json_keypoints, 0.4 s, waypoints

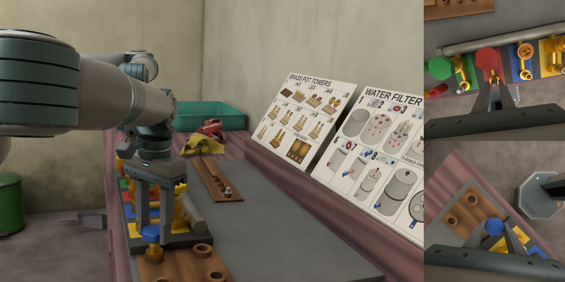R 453 -332 897, 0 0 -100, -59 80 0, 50. L 443 -30 923, -1 0 -100, -5 -100 0, 24. Base. Camera 344 -1045 1277, 29 92 -25, 96 -29 4
{"right": {"points": [453.5, -332.8, 1016.6, 474.2, -360.5, 896.5, 432.5, -304.0, 896.8]}, "left": {"points": [443.9, -30.0, 1043.4, 442.2, -52.2, 923.4, 444.5, -7.8, 923.4]}, "base": [0.0, 0.0, 0.000]}

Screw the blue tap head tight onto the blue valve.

{"right": {"points": [453.1, -331.7, 1033.0, 471.7, -356.0, 913.1, 435.3, -308.1, 912.9]}, "left": {"points": [443.9, -25.9, 1059.4, 442.2, -48.1, 939.5, 444.5, -3.8, 939.4]}, "base": [0.1, 0.0, 0.000]}
